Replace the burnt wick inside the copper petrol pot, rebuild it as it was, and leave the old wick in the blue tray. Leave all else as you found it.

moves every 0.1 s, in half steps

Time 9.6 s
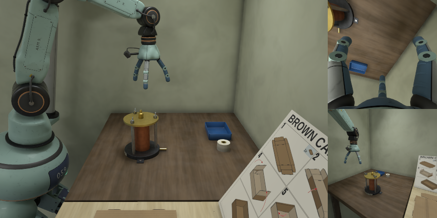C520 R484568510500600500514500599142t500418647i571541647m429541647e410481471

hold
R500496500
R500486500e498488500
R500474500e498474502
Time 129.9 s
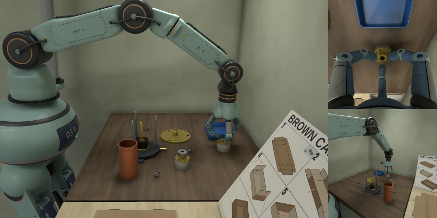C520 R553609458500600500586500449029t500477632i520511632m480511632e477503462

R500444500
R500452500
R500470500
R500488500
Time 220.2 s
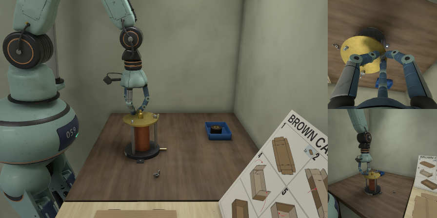C520 R472584466500600500538500593016t500484647i514508647m487510647e429446466

R500500500500618500500
R500500498500620500500m499497500
R498500498500620500500m499496500
R498500500500616502500
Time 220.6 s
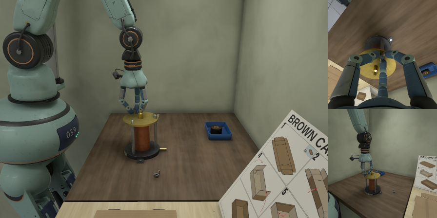C520 R472584466500600500592500538016t500484647i514508647m487510647e429445466

R498500500500618502500m499496500
R498500500500618500500m499496500
R498500500500618500500m499495500
R498500500500618500500
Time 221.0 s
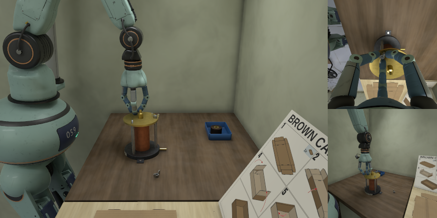C520 R472584466500600500581500442016t500484647i514508647m486509647e429445466

R498500500500618500500
R498500500500616502500
R498500500500620502500m500496499
R500500502500620500500
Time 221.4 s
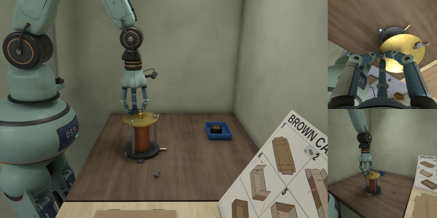C520 R472584466499600500516500401016t500484647i514508647m486508647e429446466

R500500502498616500500
R500500502498618500500
R500498502500612500500
R500480502500568500500
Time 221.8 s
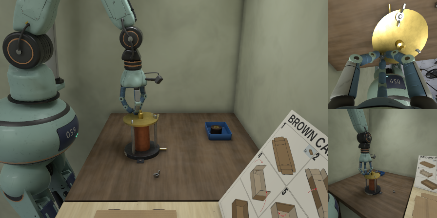C520 R472583466499600500431500428016t500484647i514508647m486508647e429445466

R500464500500516500500
R502470500500454498500
R502488500500406500500m501500500
R500498500500386500500m501503500
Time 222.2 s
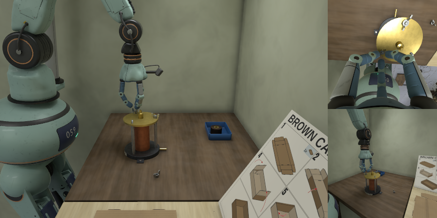C520 R472578466500600500467500406015t500484647i514508647m486505646e424443466

R500500500500384500500
R500500500500384500500m500502500
R500500500500382500500
R500500500500386500500
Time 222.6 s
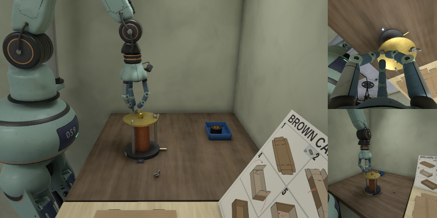C520 R472578466500600500552500415015t500484647i514508647m487508646e424443466

R500500500500384500500
R500500500500384500500
R500500500500384500500
R500500500500384502500
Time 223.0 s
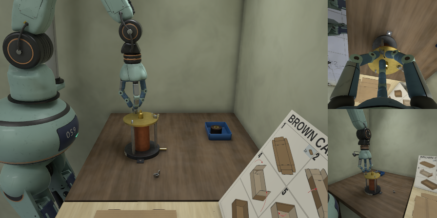C520 R472578466500600500599500486015t500484647i514508647m486508647e424443466

R500500500500386502500
R500502500502386500500
R500502500502384500500
R500500500500382500500
